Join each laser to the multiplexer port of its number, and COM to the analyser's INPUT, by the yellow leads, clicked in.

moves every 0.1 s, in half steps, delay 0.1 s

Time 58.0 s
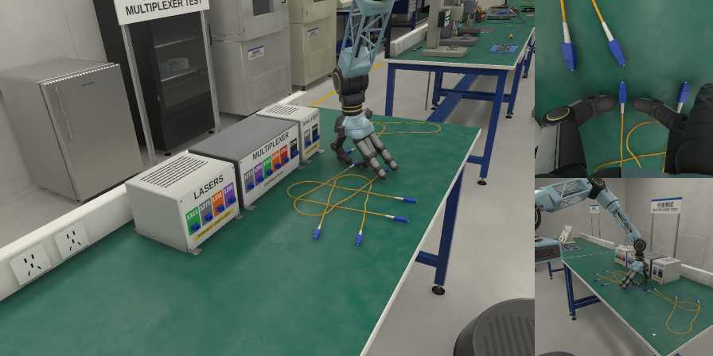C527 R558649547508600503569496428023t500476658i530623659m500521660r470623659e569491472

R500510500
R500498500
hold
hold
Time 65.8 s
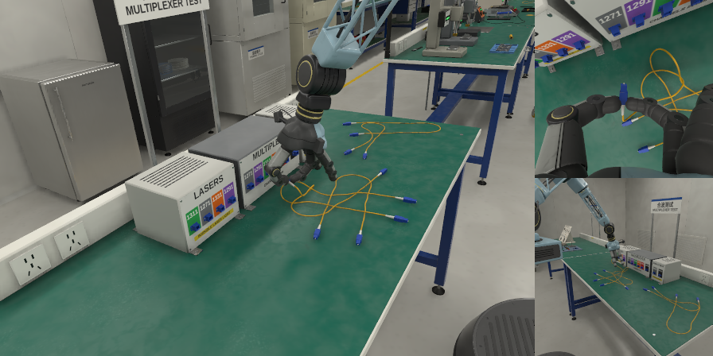C527 R502625475474596506576516563006t500484656i530625657m500513659r470626655e581473423

R441524449515468469500e475606423
R434530467513470472500e467602468
R434534490510476482500
R444530509503486493500
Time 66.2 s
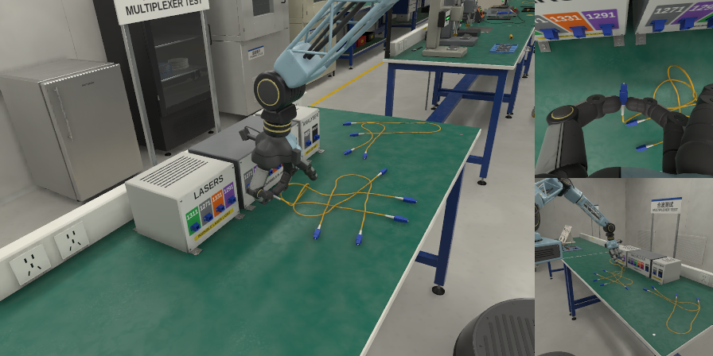C527 R490630468492599512561495579006t500484656i530625657m500513659r470626655e575493414

R463520511
R481508510499500502500
hold
hold
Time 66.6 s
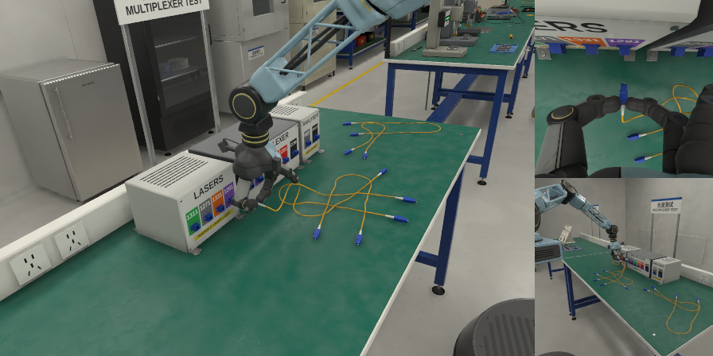C527 R483634469494599513558493581006t500484656i530625657m500513659r470626655e572498416

hold
R500500500
hold
hold
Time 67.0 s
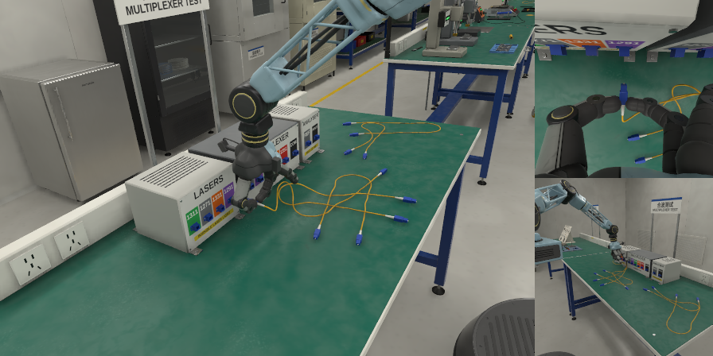C527 R483634469493599513558493581006t500484656i530625657m500513659r470626655e572498416

hold
hold
hold
hold
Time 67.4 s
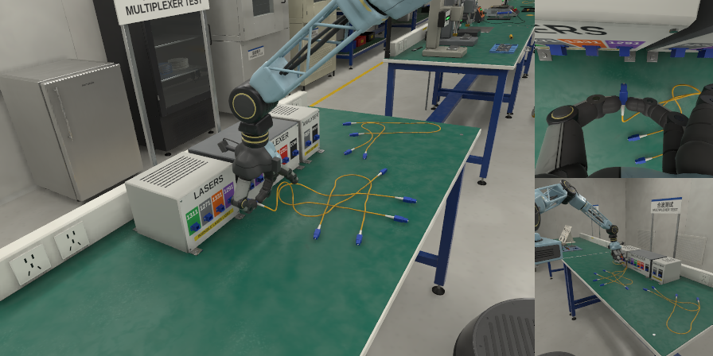C527 R483634469493599513558493581006t500484656i530625657m500513659r470626655e572498417

hold
hold
hold
hold
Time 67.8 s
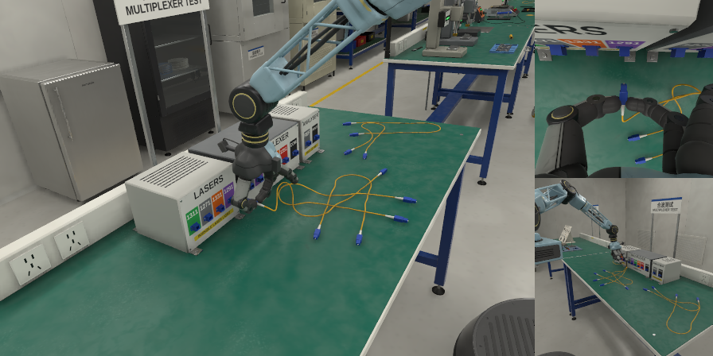C527 R483634469493599513558493581006t500484656i530625657m500513659r470626655e572498417

hold
hold
hold
hold
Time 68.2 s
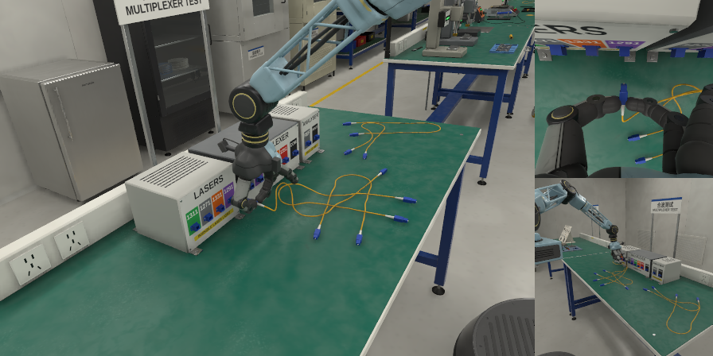C527 R483634469493599513558493581006t500484656i530625657m500513659r470626655e572498417

hold
hold
hold
hold
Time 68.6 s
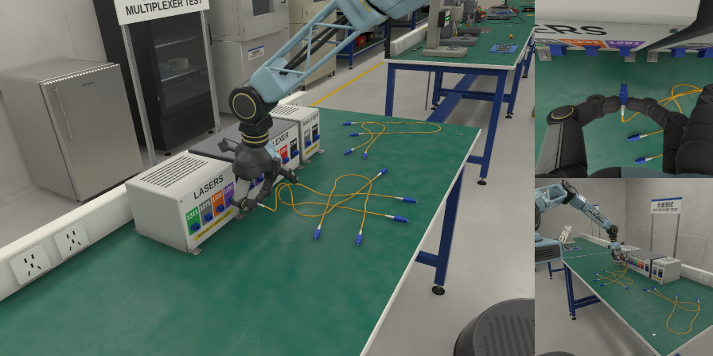C527 R483634469493599513558493581006t500484656i530625657m500513659r470626655e572498417

hold
R487508510
R472516521
R463516529
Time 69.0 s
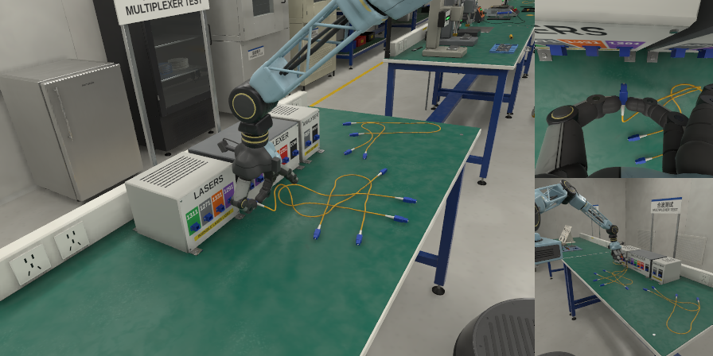C527 R482634470493599513558493581006t500484656i530625657m500513659r470626655e571501419

R463508527
R473498517500500500500
R483500512
R487500507
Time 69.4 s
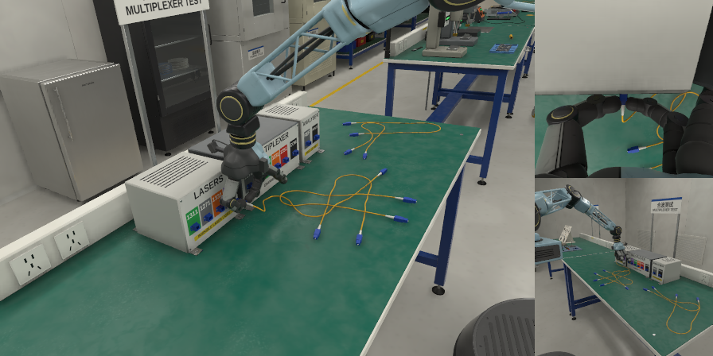C527 R475636475494599513558493581006t500484656i530625657m500513659r470626655e568506423

R488498508
hold
hold
hold
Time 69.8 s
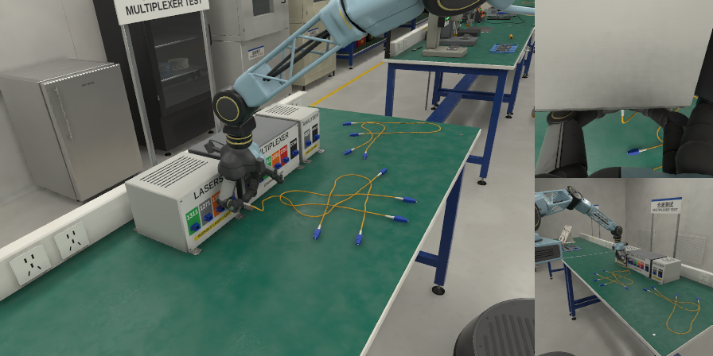C527 R474636476494599513558493581006t500484656i530625657m500513659r470626655e567507424

hold
hold
R493498505502502501500
R489498507500504503500
R486498511499506502500
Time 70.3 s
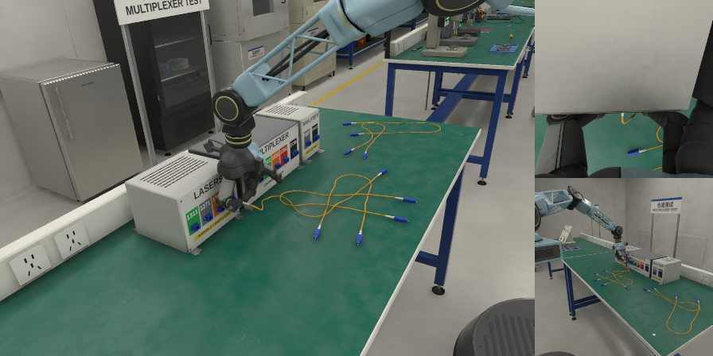C527 R473636476494599513559493581006t500484656i530625657m500513659r470626655e567508424

R484498510
R483498512
R481496513502502501500
R481496513
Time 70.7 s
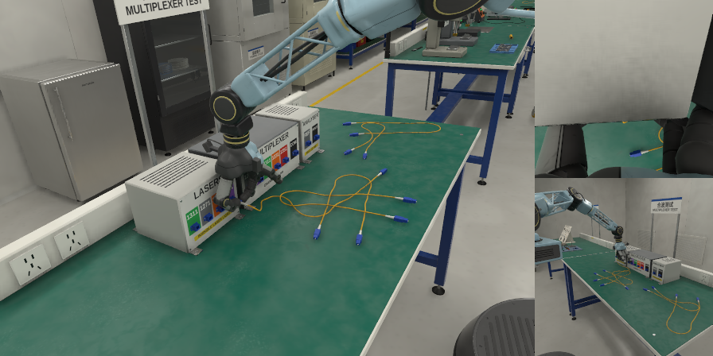C527 R472637476494599512560494579006t500484656i530625657m500513659r470626655e567509426

R483496512
R490496510
R496496505
R500496503
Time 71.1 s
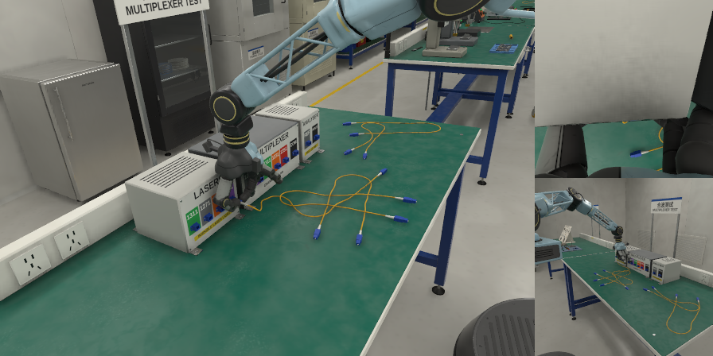C527 R472637476494599513561494579006t500484656i530625657m500513659r470626655e567508425

R504498498
hold
hold
Rt500516490i500501499m500474482
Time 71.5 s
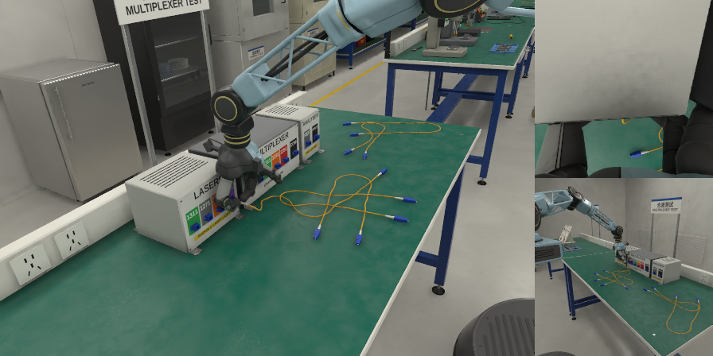C527 R472636476494599513561494579006t500484657i530625657m500513660r470626655e567508425

R503498500t500506497m500490495
Rt500499500i500501500m500499500
R503498500m500501500
Rt500499499
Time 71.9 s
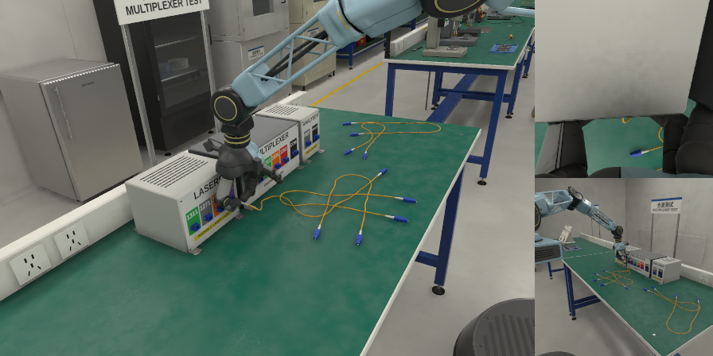C527 R473636476494599513561493579008t500482657i530625657m500514660r470626655e567508425

Rt500499499i500500501m500500499
Rt500497499i500498502m500502499
R500500500t500493500i500500501m500507499
Rt500494501m500508500r500499501
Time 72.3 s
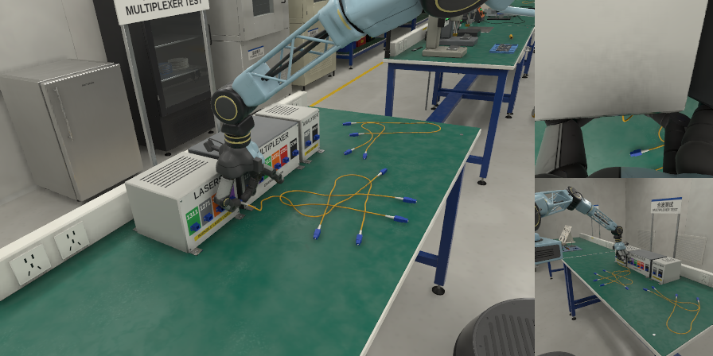C527 R473636476494599513561493579012t500480656i530624658m500516660r470626655e567508424

Rt500497501m500505500
hold
Rr500499501
R503498500
R514490496
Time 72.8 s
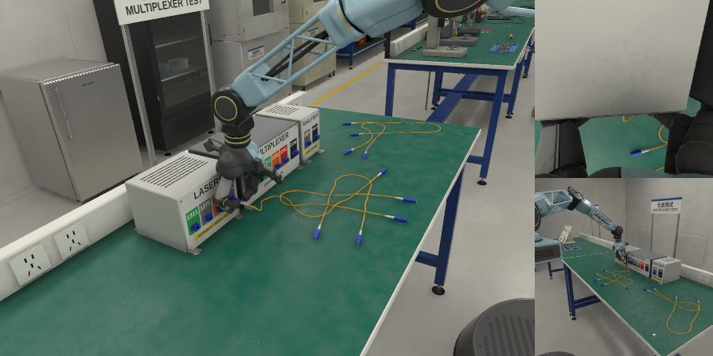C527 R473636476494599513561493579023t500476657i530625657m500522660r470625656e567508424

R529478490
R550460486
R570446487499500502500e534420461
R583438493498496506500e547402458
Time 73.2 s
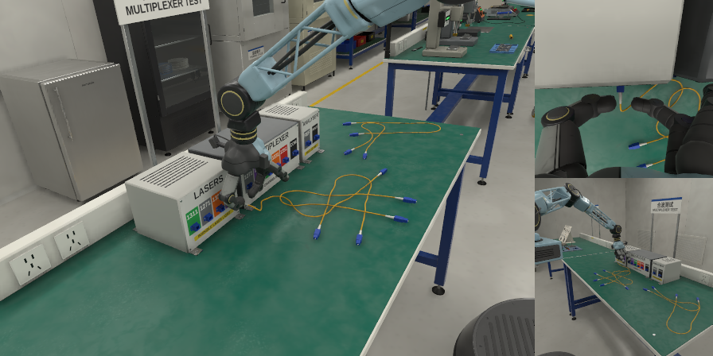C527 R480631474493599513561494579023t500476657i530625657m500522660r470625657e572496419

R590438501497490510500e552388478
R587440507497488513500e555378506
R582444507497486513500e553380527
R578448509497486513500e554384544
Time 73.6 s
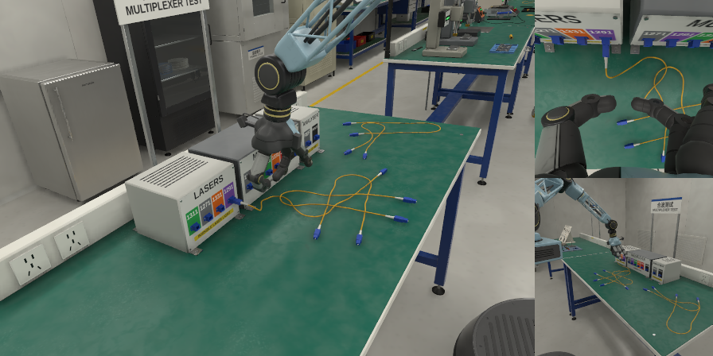C527 R497619474484598510556501583023t500476657i530625656m500522660r470625657e583472419

R577450513499484514500e554390560
R577452519499482514500
R578452525501482514500
R573460528502484510500
